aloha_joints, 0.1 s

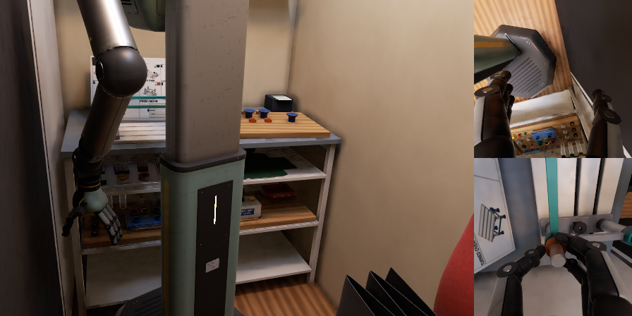R joints 83 -3 -117 42 -68 19 -21, 618 -36 962, -8 2 -100, -94 34 8, 32, tips 0 -21 145, 23 11 143, 0 29 147, -23 12 145. L joints -48 1 0 95 0 -47 -131, 75 252 671, 0 2 -100, 66 75 1, 126, tips 0 76 145, 23 -74 147, 0 -74 147, -23 -74 147. Torso joints 910. Base. Camera -929 575 1301, 71 -61 -35, -63 -78 6
[-0.842, 0.024, 0.004, 1.666, 0.005, -0.826, -2.285, 1.00, 0.000, 0.076, 0.145, 0.023, -0.074, 0.147, 0.000, -0.074, 0.147, -0.023, -0.074, 0.147, 1.455, -0.060, -2.046, 0.732, -1.195, 0.333, -0.363, 0.25, 0.000, -0.021, 0.145, 0.023, 0.011, 0.143, 0.000, 0.029, 0.147, -0.023, 0.012, 0.145, 0.910, 0.000, 0.000, 0.000]

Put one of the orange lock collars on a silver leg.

[-0.843, 0.024, 0.004, 1.666, 0.005, -0.825, -2.285, 1.00, 0.000, 0.076, 0.145, 0.023, -0.074, 0.147, 0.000, -0.074, 0.147, -0.023, -0.074, 0.147, 1.468, -0.032, -2.023, 0.803, -1.195, 0.284, -0.329, 0.27, 0.000, -0.023, 0.145, 0.023, 0.014, 0.143, 0.000, 0.029, 0.147, -0.023, 0.015, 0.145, 0.910, 0.000, 0.000, 0.000]
